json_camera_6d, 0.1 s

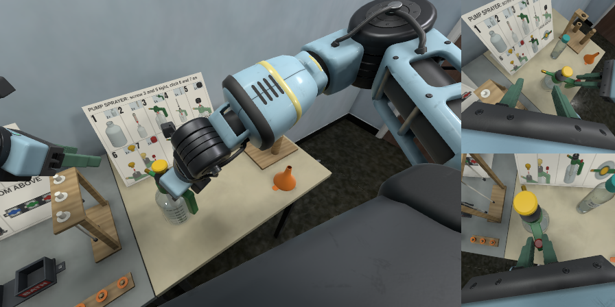R -118 75 481, -35 40 85, 60 -60 53, 17. L -297 6 396, 26 11 96, 92 28 -28, 58. Base. Head -24 47. Camera 1384, 0 -68 -74
{"right": {"position": [-0.118, 0.075, 0.481], "rotation": [-0.721, -0.693, 0.032, 0.599, -0.598, 0.533], "gripper": 0.017}, "left": {"position": [-0.297, 0.006, 0.396], "rotation": [0.302, -0.953, 0.024, 0.916, 0.283, -0.283], "gripper": 0.058}, "base": [0.000, 0.000, 0.000], "head": [-0.422, 0.828]}

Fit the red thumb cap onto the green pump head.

{"right": {"position": [-0.119, 0.082, 0.491], "rotation": [-0.719, -0.694, 0.029, 0.599, -0.598, 0.533], "gripper": 0.000}, "left": {"position": [-0.296, 0.006, 0.396], "rotation": [0.302, -0.953, 0.024, 0.916, 0.283, -0.283], "gripper": 0.058}, "base": [0.000, 0.000, 0.000], "head": [-0.421, 0.829]}
